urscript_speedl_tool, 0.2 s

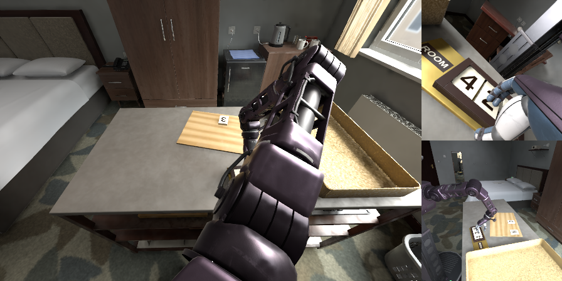R 168 522 371, 1 100 -2, 10 -2 -99, 44, tips 12 11 105, 20 68 106, 5 68 105, -8 33 55, -18 33 50. Base. Head -61 46. Camera 1379, 0 72 70, 100 0 0

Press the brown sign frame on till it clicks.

speedl(in_tool([0.004, 0.007, -0.020, 0.00, 0.00, 0.00]), a=5)
rq_move(50)
set_thumb([0.000, 0.000, 0.000])
set_index([0.000, 0.000, 0.000])
set_middle([0.000, 0.000, 0.000])
set_ring([0.000, 0.000, 0.000])
set_little([0.000, 0.000, 0.000])
set_base([0.000, 0.000, 0.00])
set_head([0.00, 0.00])
